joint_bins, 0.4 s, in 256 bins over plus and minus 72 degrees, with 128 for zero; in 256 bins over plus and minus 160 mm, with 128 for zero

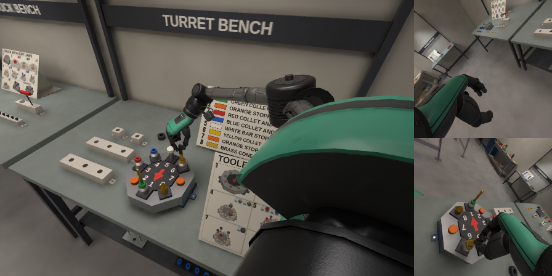R joints 69 64 -88 56 131 -63 -85, 496 -453 179, -1 0 -100, 50 87 -1, 3, tips 16 33 124, 16 57 126, 7 45 63, -10 43 56, -22 41 51. L joints 85 87 -66 109 82 -74 23, 455 406 448, -1 0 -100, -100 -1 1, 43, tips 15 -17 125, 24 -76 125, 6 -76 125, -10 -41 66, -22 -39 59. Torso joints 426. Base. Head -51 38. Camera 56 -67 678, 49 -61 -62, -78 -63 0

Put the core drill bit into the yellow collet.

126 126 129 125 129 129 126 0 127 128 128 128 128 128 128 128 128 128 128 128 128 128 128 128 128 128 128 128 128 128 115 128 128 128 128 128 128 128 128 128 128 128 128 128 128 128 128 128 128 128 128 128
